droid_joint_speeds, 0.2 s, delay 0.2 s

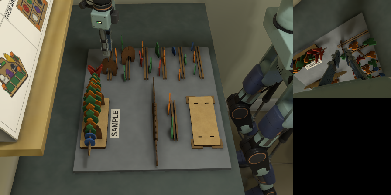R joints -3 64 -16 46 15 71 10, 707 -32 146, 0 0 -100, -31 -95 0, 20. Torso joints 403. Base. Camera 672 1150 1097, -6 -69 -72, -99 10 -1

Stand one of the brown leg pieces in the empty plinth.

[0.00, 0.02, 0.00, 0.02, 0.00, -0.03, -0.01, 0.86, 0.000, 0.000, 0.000, 0.00]
